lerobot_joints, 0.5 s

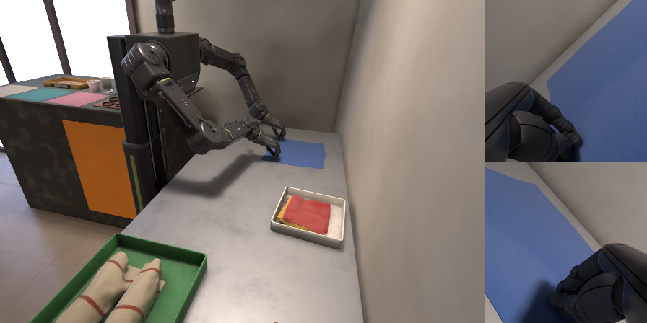R joints 42 8 -86 85 -6 -63 76, 485 110 812, 23 7 -97, 92 30 24, 0, tips 12 45 101, 19 44 105, 4 41 105, -11 38 102, -23 40 91. L joints 53 67 -101 105 -12 -40 104, 486 317 812, 24 1 -97, -97 -2 -24, 0, tips 11 -47 101, 17 -43 105, 2 -38 104, -10 -38 102, -23 -40 92. Torso joints 781. Base. Camera 611 -1012 1383, -21 85 -48, 97 25 3
{"right_j1.pos": 42.4, "right_j2.pos": 7.8, "right_j3.pos": -85.8, "right_j4.pos": 85.0, "right_j5.pos": -6.3, "right_j6.pos": -63.0, "right_j7.pos": 75.7, "right_grip.pos": 0, "right_thumb_x.pos": 12.3, "right_thumb_y.pos": 45.5, "right_thumb_z.pos": 101.4, "right_index_x.pos": 18.9, "right_index_y.pos": 43.9, "right_index_z.pos": 105.1, "right_middle_x.pos": 3.7, "right_middle_y.pos": 41.1, "right_middle_z.pos": 105.2, "right_ring_x.pos": -10.7, "right_ring_y.pos": 38.1, "right_ring_z.pos": 102.3, "right_little_x.pos": -23.5, "right_little_y.pos": 39.7, "right_little_z.pos": 91.5, "left_j1.pos": 53.5, "left_j2.pos": 66.7, "left_j3.pos": -100.8, "left_j4.pos": 105.1, "left_j5.pos": -11.6, "left_j6.pos": -40.4, "left_j7.pos": 103.9, "left_grip.pos": 0, "left_thumb_x.pos": 10.6, "left_thumb_y.pos": -46.5, "left_thumb_z.pos": 100.5, "left_index_x.pos": 17.2, "left_index_y.pos": -43.3, "left_index_z.pos": 104.9, "left_middle_x.pos": 2.2, "left_middle_y.pos": -38.3, "left_middle_z.pos": 104.5, "left_ring_x.pos": -10.2, "left_ring_y.pos": -38.4, "left_ring_z.pos": 102.5, "left_little_x.pos": -22.9, "left_little_y.pos": -40.0, "left_little_z.pos": 91.5, "t1.pos": 780.6, "forward.pos": 0.0, "left.pos": 0.0, "turn_left.pos": 0.0}

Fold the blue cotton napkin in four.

{"right_j1.pos": 39.9, "right_j2.pos": 22.2, "right_j3.pos": -86.1, "right_j4.pos": 100.1, "right_j5.pos": -8.8, "right_j6.pos": -66.5, "right_j7.pos": 79.3, "right_grip.pos": 0, "right_thumb_x.pos": 14.7, "right_thumb_y.pos": 59.4, "right_thumb_z.pos": 93.0, "right_index_x.pos": 17.3, "right_index_y.pos": 33.0, "right_index_z.pos": 100.6, "right_middle_x.pos": 4.4, "right_middle_y.pos": 34.2, "right_middle_z.pos": 102.5, "right_ring_x.pos": -10.7, "right_ring_y.pos": 38.1, "right_ring_z.pos": 102.3, "right_little_x.pos": -23.4, "right_little_y.pos": 39.7, "right_little_z.pos": 91.5, "left_j1.pos": 53.8, "left_j2.pos": 59.1, "left_j3.pos": -104.0, "left_j4.pos": 111.9, "left_j5.pos": -11.9, "left_j6.pos": -51.9, "left_j7.pos": 102.7, "left_grip.pos": 0, "left_thumb_x.pos": 14.8, "left_thumb_y.pos": -58.4, "left_thumb_z.pos": 94.2, "left_index_x.pos": 16.4, "left_index_y.pos": -31.5, "left_index_z.pos": 99.4, "left_middle_x.pos": 4.6, "left_middle_y.pos": -33.5, "left_middle_z.pos": 101.9, "left_ring_x.pos": -10.2, "left_ring_y.pos": -38.4, "left_ring_z.pos": 102.5, "left_little_x.pos": -22.9, "left_little_y.pos": -39.9, "left_little_z.pos": 91.5, "t1.pos": 780.4, "forward.pos": 0.0, "left.pos": 0.0, "turn_left.pos": 0.0}
